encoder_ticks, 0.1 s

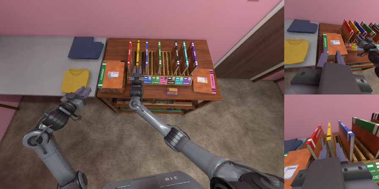R joints 19 -9 -40 69 50 -11 4, 665 -39 158, 98 -17 -14, -17 -99 0, 28. L joints -5 12 26 129 -68 -37 47, 495 273 255, 83 -34 -44, -37 -93 0, 28. Torso joints 462. Base. Camera 215 -8 789, 36 -5 -93, -14 -99 0
2260,1946,1590,2834,2615,1918,2097,28,1986,2190,2339,3512,1279,1631,2584,28,462,0,0,2048

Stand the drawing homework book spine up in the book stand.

2224,1956,1577,2893,2634,1909,2074,28,1985,2189,2339,3513,1279,1631,2584,28,462,0,0,2048
